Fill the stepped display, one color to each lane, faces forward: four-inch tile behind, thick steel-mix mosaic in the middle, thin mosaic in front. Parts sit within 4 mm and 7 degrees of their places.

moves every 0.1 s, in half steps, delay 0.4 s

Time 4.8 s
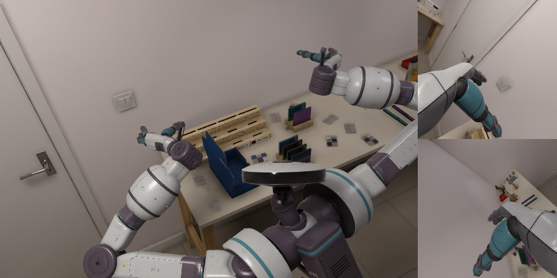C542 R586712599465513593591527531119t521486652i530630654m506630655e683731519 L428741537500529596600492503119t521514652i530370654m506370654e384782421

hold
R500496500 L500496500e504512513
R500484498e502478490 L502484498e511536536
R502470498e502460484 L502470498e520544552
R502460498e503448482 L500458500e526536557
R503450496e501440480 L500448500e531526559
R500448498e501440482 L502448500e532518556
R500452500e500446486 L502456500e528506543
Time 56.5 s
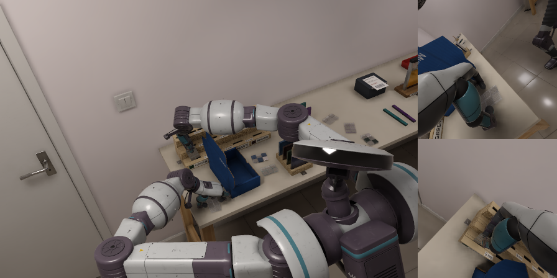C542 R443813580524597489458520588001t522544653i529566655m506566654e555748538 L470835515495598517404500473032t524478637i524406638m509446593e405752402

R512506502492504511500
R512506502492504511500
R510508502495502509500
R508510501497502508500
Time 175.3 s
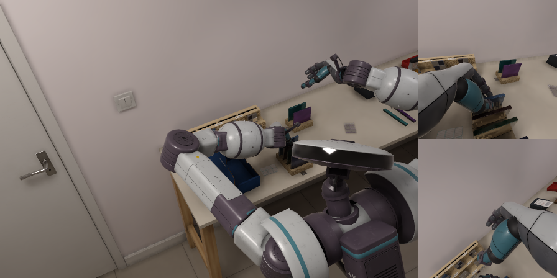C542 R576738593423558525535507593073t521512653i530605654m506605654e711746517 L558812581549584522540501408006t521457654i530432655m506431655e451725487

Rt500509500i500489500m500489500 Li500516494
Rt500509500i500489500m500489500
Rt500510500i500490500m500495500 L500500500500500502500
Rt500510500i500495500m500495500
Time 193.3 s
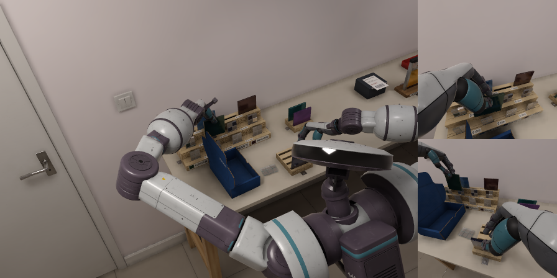C542 R570804558452585478460500591016t521540653i529576655m506576654e718754509 L472780592544587522540503408002t522452653i530430654m506429654e424710448

L419498526e501530518
L448526522498500502500e506526525
L473542516498500502500
L490540511497498504500
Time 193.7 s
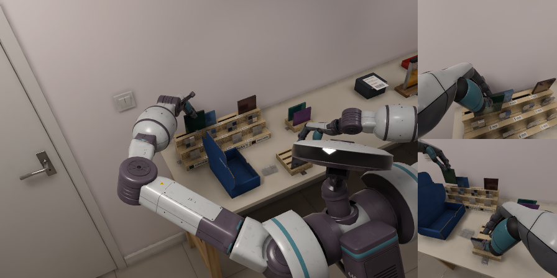C542 R570804559452585478460501591016t521540653i529576655m506576654e718754509 L450776599543588521540502409002t522452653i530430654m506429654e422717449

L495526505
L500510502
L500502498500500500500
hold
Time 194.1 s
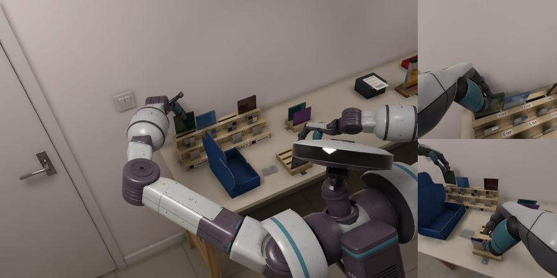C542 R570804559452585478460501591016t521540653i529576655m506576654e718753509 L440781603543588519540500409002t522452653i530430654m506429654e423723453

hold
L500498498504502501500
L499500492512506500500
L498502488516508500500t504479492
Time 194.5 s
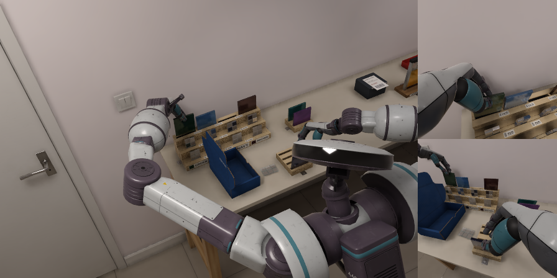C542 R570804558452585478459500591016t521540653i529576655m506576654e718753509 L440784604542589519541500409002t522452653i530430654m506429654e423725455

R498502498502498500500 L495504493
R499504496504498501500 L498508500504502499500
R500506498504500501500 L501512504
R500506498506500503500 L501510504
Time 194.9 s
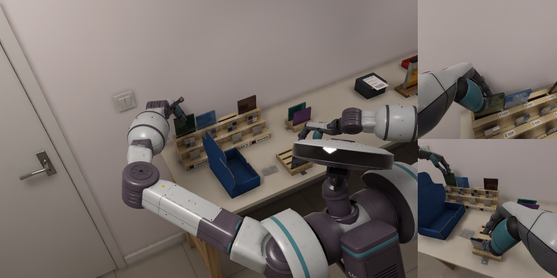C542 R570804559452585478460501591016t521540653i529576655m506576654e718753509 L440784603542588523538505408002t522452653i530430654m506429654e421726452

R499508496508500503500 L506504503
R499508494508500503500 L506506501
R499508496 L502512500500500498500
R498508500502498502500 L498516500501500496500
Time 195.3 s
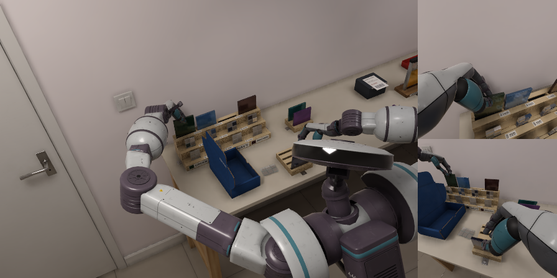C542 R570805558451585480459498591016t521540653i529576655m506576654e718753508 L439786603543587525537509407002t523452653i530430654m506429654e420729450

R498508502502498502500 L498520498501500494500
R500508502 L498522498501500494500
R500500502 L500500502500500502500
hold
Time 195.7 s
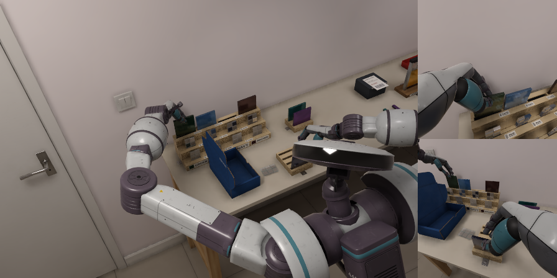C542 R570807557450585484459493591016t521540653i529576655m506576654e719754507 L439786603544586526537509408002t523452653i530430654m506429654e420730451

hold
hold
hold
hold
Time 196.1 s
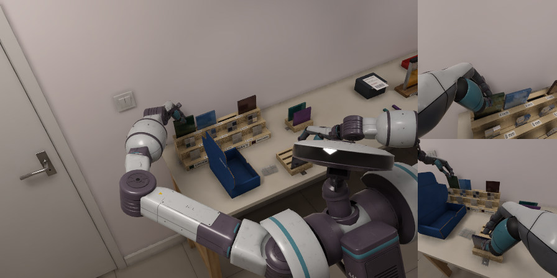C542 R570807557449585484458492590016t521540653i529576655m506576654e719754507 L439786603545585527537509408002t523452653i530429654m506429654e419732450

L500498502
L500492502
L500488502
L500486500
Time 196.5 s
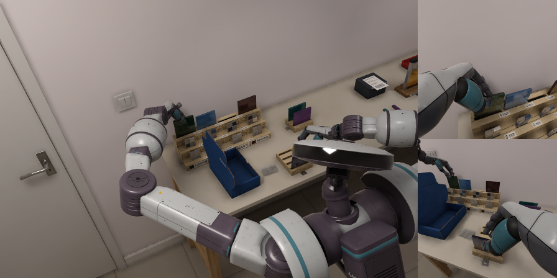C542 R570807557449585484458492590016t521540653i529576655m506576654e719754507 L439786603545586526537509408002t523452653i530429654m506429654e419731450

L500490498
hold
L500498500
hold
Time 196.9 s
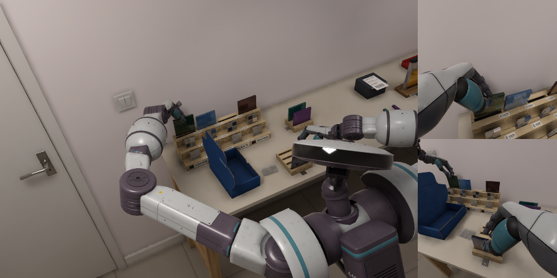C542 R570807557449585484458492590016t521540653i529576655m506576654e719754507 L439785603544586526537509408002t523452653i530429654m506429654e419731450

L502498500498500500500
L506498499491494505500
L510500500486490510500
L508502501
L502508502495498503500e508488511
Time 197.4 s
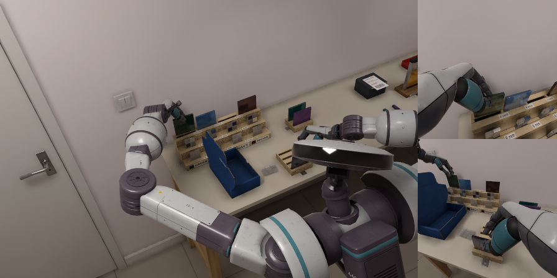C542 R570807557449585484458492590016t521540653i529576655m506576654e719754507 L439784603544586526537509408002t523452653i530429654m506429654e419730450

L495510503
L497508504
L502504502
L506502501
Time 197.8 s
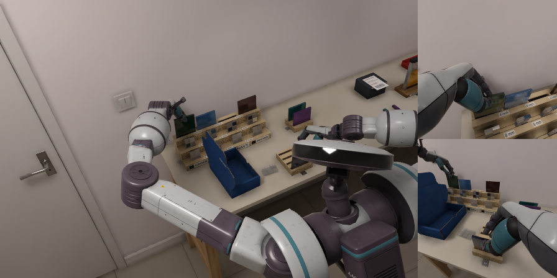C542 R570807557449585484458492590016t521540653i529576655m506576654e719754507 L440784603540589522541505409002t523452653i530429654m506429654e421725452

L504504501502500498500
L498508498503500496500
R500500500 L495512495503498494500
L493510495503500494500
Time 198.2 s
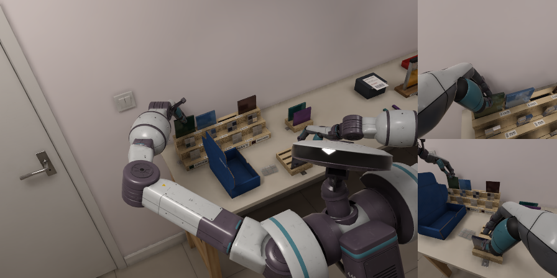C542 R569807557449585484458492590016t521540653i529576655m506576654e719754507 L440787604539589522541504409002t523452653i530429654m506429654e422725453

L493508495503500494500
L494508497503500494500
L496510497
L494510497503500496500
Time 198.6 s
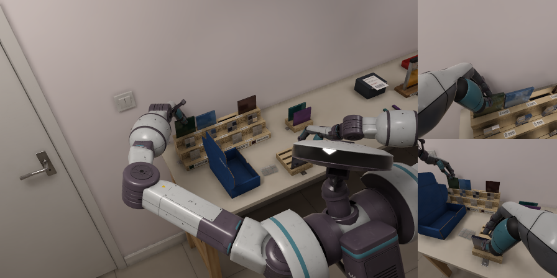C542 R570807557449585484458492590016t521540653i529576655m506576654e719754507 L440788603541588523542504409002t523452653i530429654m506429654e421727453

L496508497
L498508498
L500510500
L500512500
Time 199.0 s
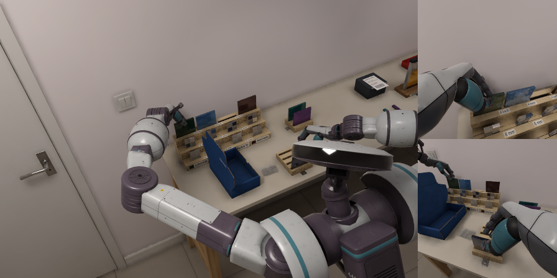C542 R570807557449585484458492590016t521540653i529576655m506576654e719754507 L439790603544586524542504409002t523452653i530429654m506429654e420730451

L500512500498500500500
hold
L500512502
hold
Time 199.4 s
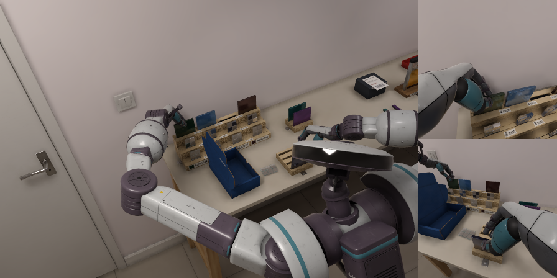C542 R570807557449585484458492590016t521540653i529576655m506576654e719754507 L439791602545585526542505409002t523452653i530429654m506429654e419732451

hold
R498506502500502500500
R497514504
R499520504
R500524502 Lt502480492m500508496
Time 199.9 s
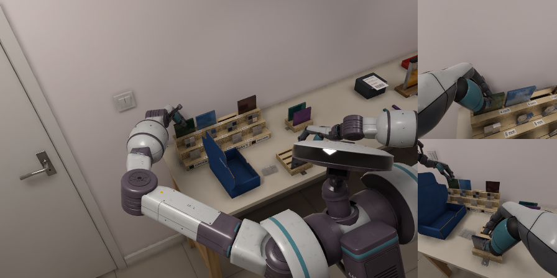C542 R570807557449585484458492590016t521540653i529576655m506576654e719754507 L439791602546585525542505409002t523452653i530429654m506429654e420732451

R500518500
hold
hold
R498500502
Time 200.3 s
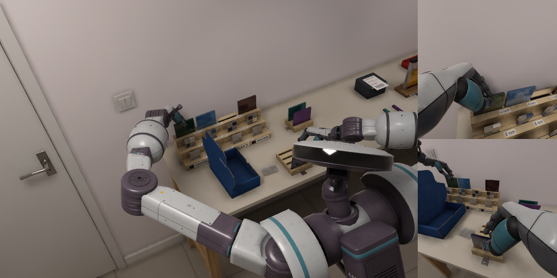C542 R570810558449585484459492591016t521540653i529576655m506576654e719755507 L439791602546585525542505409002t523452653i530429654m506429654e420732451

hold
hold
hold
R497502504
hold
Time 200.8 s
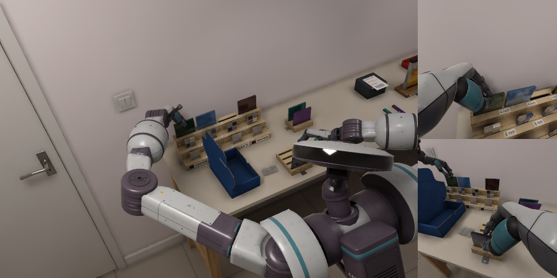C542 R570812557449585484459492591016t521540653i529576655m506576654e718756507 L439791602546585525542505409002t523452652i530430654m506429654e420732451

hold
R500500502
hold
Rt500502500i500496500m500497500 Lt501489496i499508497m500504498
Rt500504500i500494500m500495500 L502506500t500499500i500501500m500501500
L502502500t500501500i500499500m500499500
Rt500503501i500494500m500495500
Rt500503501i500494500m500495500 L502500500t500500499i500499500m500499500
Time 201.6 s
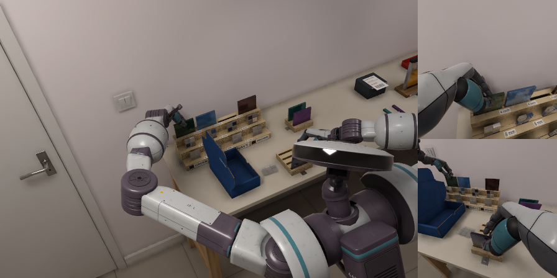C542 R570812558449585484459492591016t521540653i529576655m506576654e718756507 L439791602546585525542505409002t523452652i530430654m506429654e420732451

Rt500499500i500499499m500495500 L502492498t500501500i500499500m500499500
Rt500502499i500497499m500499500 L502480498t500503500i500496500m500496500e502480498
Rt501511496i500493497m500498498 L500464498
Rt502520494i500488496m500496497 L504448490t500503500m500498500
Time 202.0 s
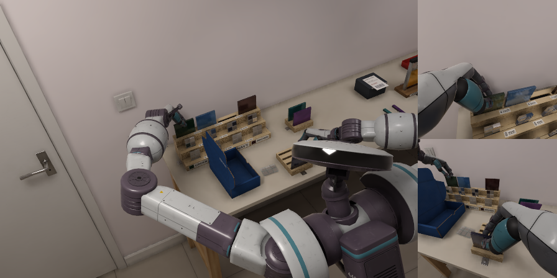C542 R569812558449585484459492591007t521543653i529570655m506571654e718756508 L439791602546585525542504409006t523454653i530428654m506428654e420732451

Rt503526491i500484494m500493496 L510440475t500503500i500499500
R500496500 L521432457t499502500
R500490500t502523492 L531442432t499502500m500499500e481454438
R500480498i498484493 L537452417e479456426
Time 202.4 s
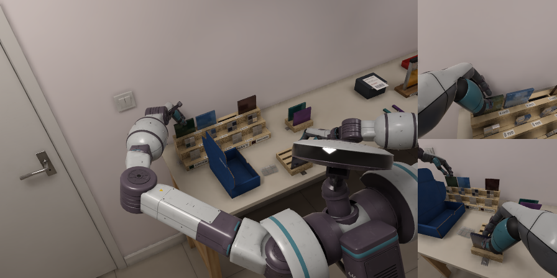C542 R569812558449585484459492591005t521543653i530568655m506569655e718755508 L439786602546585525542505409011t522456653i530425654m506425654e420728450

R500468498 L540454411e478466418
R496456501500500498500 L540456409e482472422
R491448507499500496500 L540458411e484476421
R477448519499500496500 L537464421e486486431
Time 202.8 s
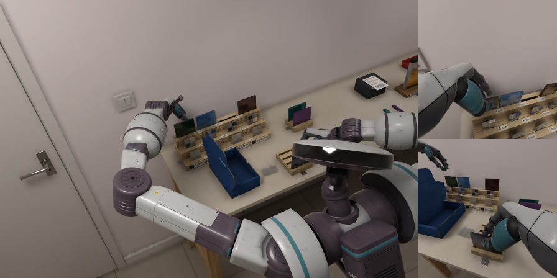C542 R569811558449585484459492591002t522545653i531567655m506568654e718755508 L443774593545586525542505409015t522459653i530424654m506424654e417720441

R453456539499500496500 L527474441e492492450
R431466556499500496500 L515486466
R421472567 L506498489
R418472570e417512576
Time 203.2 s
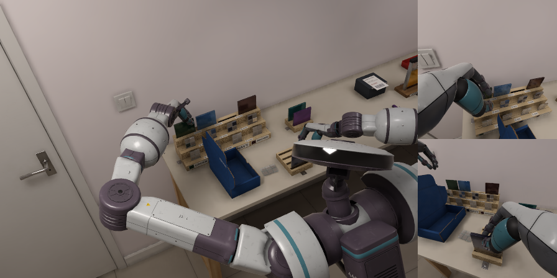C542 R569803558450585484459493591002t521545653i530567655m505568654e718754508 L452764573545586526542505410016t522460653i530424654m506423654e413713423

R419472568500502498500e416508572
R421470565e411508567 L500498498
R421472565e412502561
R419472566e413498555
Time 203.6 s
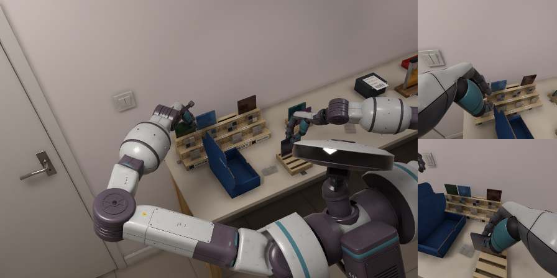C542 R556794569452586483459495591002t521545653i530567655m505568654e705757523 L456760564545586526542505409016t522460653i530424654m506423654e411712415

R419472566500500498500e411498551
R421472567e410492547
R421474569
R419472566502502500500
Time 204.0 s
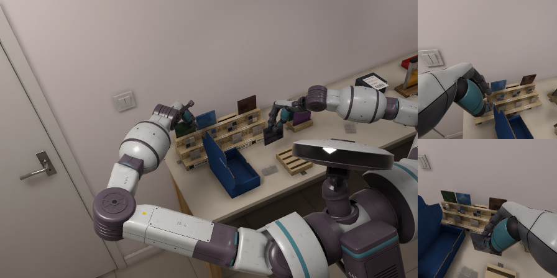C542 R538788584453587483459496591002t521545653i530567655m505568654e686759538 L456760564545586525542504409016t522460653i530424654m506423654e411712415

R419470566
R421470567502502498500e400484529
R421474569e399478525
R421474567e398478521
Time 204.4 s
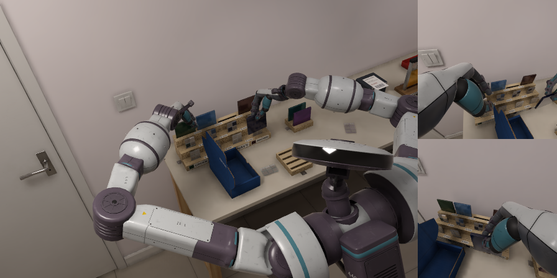C542 R520783599454587482458498591002t521545653i530567655m505568654e665757549 L456760565545586525542504409016t522460653i530424654m506423654e411712415

R425480563502502498500e399482515
R437492555e414488509
R459522542500502498500e441502503
R480542527500502498500e465512501
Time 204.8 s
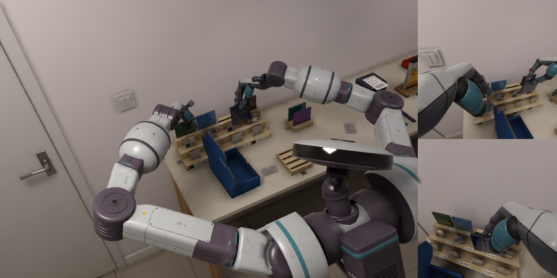C542 R503777613455588481459498591002t521545653i530567655m505568654e643754555 L456760565545586525542504409016t522460653i530424654m506423654e411712415

R494538515500502498500
R499526508
R500514502
R500502500502502500500
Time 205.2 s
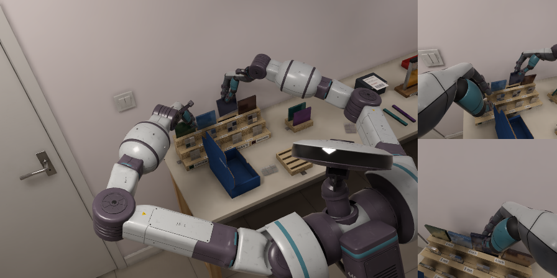C542 R489777625457588481459500591002t521545653i530567655m505569654e624752557 L455760564545586525542504409016t522460653i530424654m506423654e411712415

hold
hold
hold
hold
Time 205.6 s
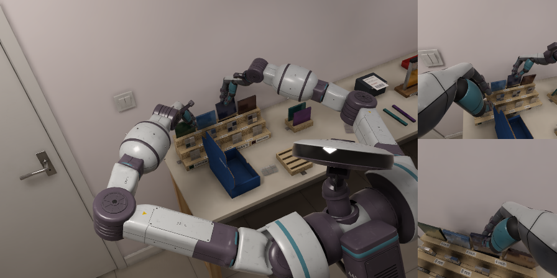C542 R488783627458589481459500591002t521545653i530567655m505569654e622754557 L456760565545586525542504409016t522460653i530424654m506423654e411712415

R502498498
R503498496
hold
hold
hold
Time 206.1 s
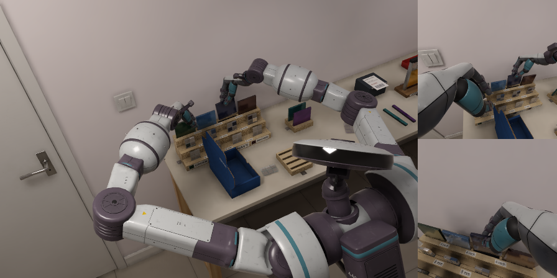C542 R488783627458589482460500592002t521545653i530567655m505569654e622754557 L456760565545586525542504409016t522460653i530424654m506423654e411712415

R500502500
R503506496502502502500
R503508494502504502500
R502508498502504502500
R500508502
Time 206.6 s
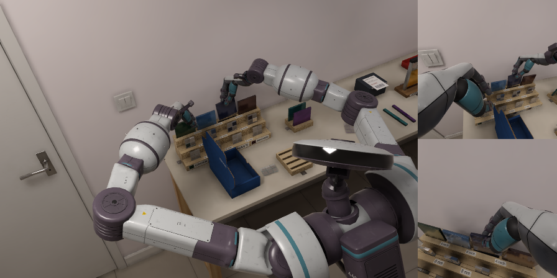C542 R488783626458589482460500592002t521545653i530567655m505569654e623754557 L456760565545586525542504409016t522460653i530424654m506423654e411712415

R500512502
R498510502
R496506499
R496502497
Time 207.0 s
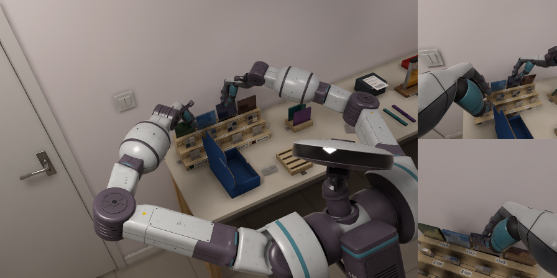C542 R488784626456588484462498592002t521545653i530567655m505569654e624755557 L456760565545586525542504409016t522460653i530424654m506423654e411712415

R500504498500500502500
R502508500499500504500
R506510501497500506500
R508508501497500506500
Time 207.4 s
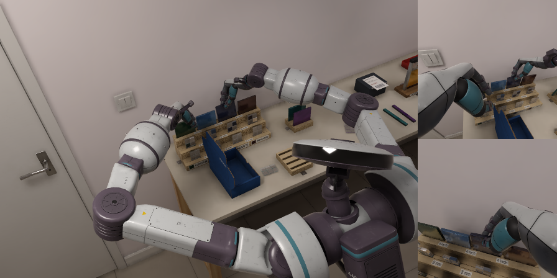C542 R487787626456588484462498592002t521545653i530567655m505569654e624757557 L456760565545586525542504409016t522460653i530424654m506423654e411712415

R508508503497500506500
R506508501497500506500
R506510501
R504510501499500504500
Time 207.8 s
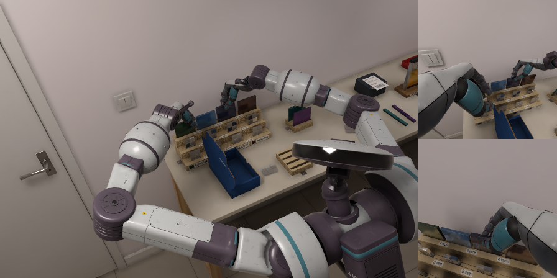C542 R488788626453587482462498593002t521545653i530567655m505569654e625759557 L456760565545586525542504409016t522460653i530424654m506423654e411712415

R502508500
R502508500t503523491m501492496
R500506500
R500508500
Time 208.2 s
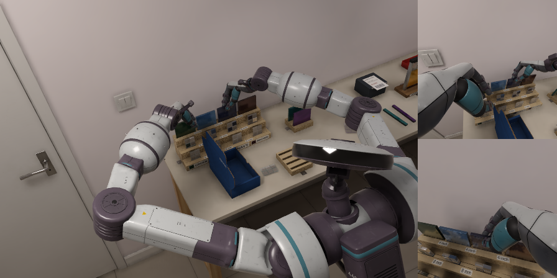C542 R489790626451585481462498593002t521545653i530567655m505569654e627761556 L456760565545586525542504409016t522460653i530424654m506423654e411712415

hold
hold
R500506500t502513496i499491497m500496498
R500502500t500501500i500499500m500499500
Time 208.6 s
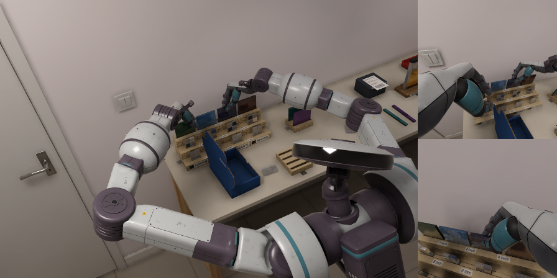C542 R489791626450584481462498593002t521545653i530567655m506568654e628762556 L456760564545586525542504409016t522460653i530424654m506423654e411712415

R500500498t500499500i500501500m500501500
R500500498e504492501
R500494498t500500499i500501499m500501499
R500484498t500499500i500501500m500501500
R502468498t500496500i500504500m500505500
R503452494t500492500i500511500m500509500
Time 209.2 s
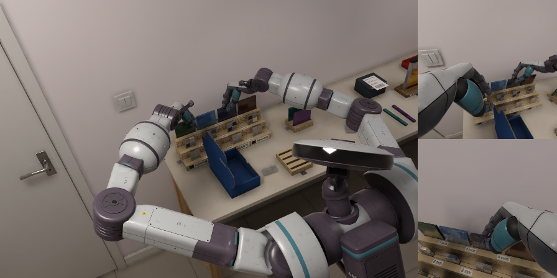C542 R489791626450584481462498593006t521543653i530568655m506570655e628762556 L456760565545586525542504409016t522460653i530424654m506423654e411712415

R509440481t500490500i500513500m500511500
R516436464m500509500e526466502
R527442443t500497500
R534448422
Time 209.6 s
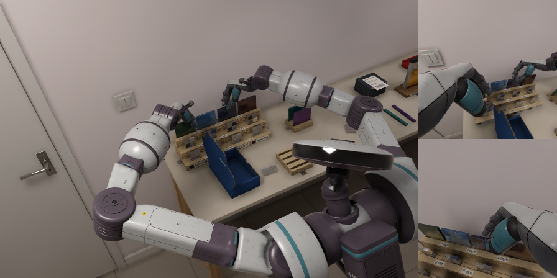C542 R490787626450584481462498593011t521541653i530571655m506573654e628760557 L456760565545586525542504409016t522460653i530424654m506423654e411712415

R540456413
R540456411e560480491
R540458411e560476489
R538460413
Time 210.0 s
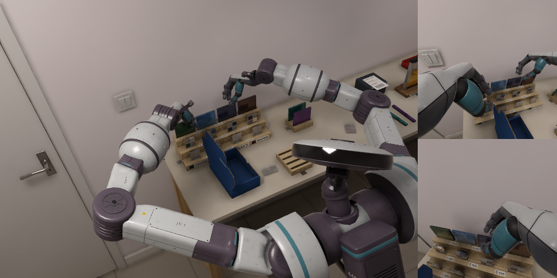C542 R494774616450584482463498593030t521533653i530583655m506583654e634754557 L456760565545586525542504409016t522460653i530424654m506423654e411712415

R529470432
R519478454
R510490477
hold
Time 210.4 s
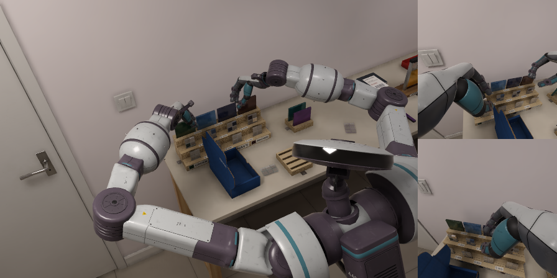C542 R503764597449584482463497593030t521533653i530583655m506584654e648750554 L456760565545586525542504409016t522460653i530424654m506423654e411712415

hold
hold
R494506501502494500500t500502500i500497500m500499500
R488512502506488499500t500505500i500494500m500496500
